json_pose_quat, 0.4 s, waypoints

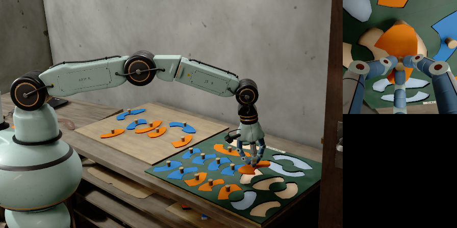R 463 -554 81, 6 -5 -100, 69 72 1, 11, tips 0 -13 146, 11 7 146, -13 7 146. Base. Camera -704 -1408 817, 64 68 -36, 71 -70 -6
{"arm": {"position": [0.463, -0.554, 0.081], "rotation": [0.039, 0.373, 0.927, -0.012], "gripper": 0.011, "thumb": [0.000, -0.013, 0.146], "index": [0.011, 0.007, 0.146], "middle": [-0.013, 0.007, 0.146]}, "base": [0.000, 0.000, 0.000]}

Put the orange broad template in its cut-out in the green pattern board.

{"arm": {"position": [0.463, -0.552, 0.083], "rotation": [0.040, 0.373, 0.927, -0.013], "gripper": 0.000, "thumb": [0.000, -0.003, 0.140], "index": [-0.001, -0.001, 0.138], "middle": [0.000, 0.000, 0.138]}, "base": [0.000, -0.021, 0.004]}
